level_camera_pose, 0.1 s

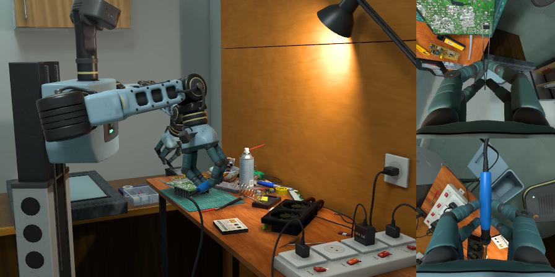R -3 291 1078, 20 96 -18, -91 25 32, 13, tips 18 -14 131, 19 15 130, -19 15 130, -19 -15 130. L -171 385 1778, -37 82 44, -76 1 -65, 3, tips 19 10 131, 19 -10 132, -19 -9 131, -19 8 131. Base. Camera 517, 0 17 99, 100 1 0
R499573520520596482409525532013t500500500i500500500m500500500r500500500 L457596695463582544424501435003t500500500i500500500m500500500r500500500 B500500500

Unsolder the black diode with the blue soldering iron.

R499573520520596482409525532000t500525487i501461472m501461474r501538474 L460596691467582547419501442000t500497499i500504499m500507498r500493497
